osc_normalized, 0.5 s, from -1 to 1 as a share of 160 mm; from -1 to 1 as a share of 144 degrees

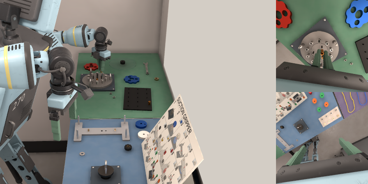R 435 -345 390, 0 0 -100, 0 -100 0, 110. L 230 634 87, 0 0 -100, 86 -51 0, 10. Base. Camera 833 -1208 1047, -18 85 -50, 97 23 4

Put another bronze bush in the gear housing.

[0.000, 0.000, 0.000, 0.000, 0.000, 0.000, -1.00, -0.004, 0.002, -0.088, 0.000, 0.000, 0.000, 1.00, 0.000, 0.000, 0.000]
